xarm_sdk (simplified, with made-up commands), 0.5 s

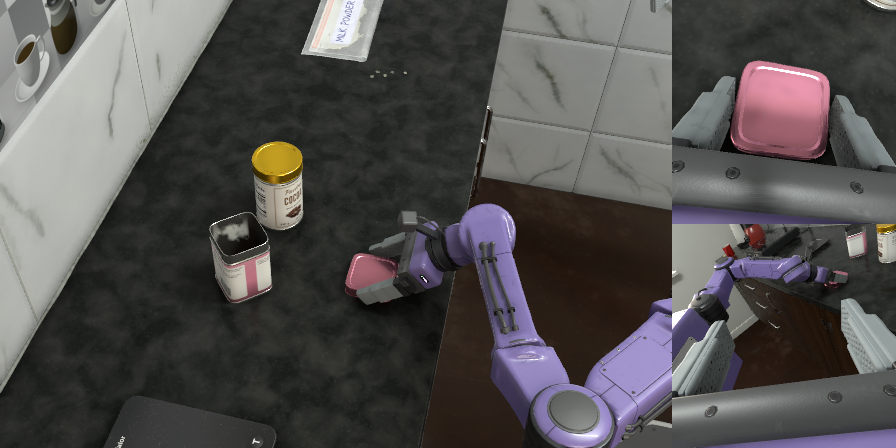R 449 -57 312, -24 96 -17, 95 20 -22, 94. L 444 515 19, 54 54 -64, 71 -71 0, 81. Camera -249 1019 1056, 58 -36 -73, -52 -86 1
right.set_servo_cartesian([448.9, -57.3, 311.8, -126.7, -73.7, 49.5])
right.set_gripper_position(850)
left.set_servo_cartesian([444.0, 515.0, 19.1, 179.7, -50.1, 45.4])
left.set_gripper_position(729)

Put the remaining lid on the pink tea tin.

right.set_servo_cartesian([449.0, -57.2, 311.8, -126.7, -73.8, 49.4])
left.set_servo_cartesian([457.5, 532.9, 68.0, 179.7, -49.9, 52.4])
left.set_gripper_position(639)
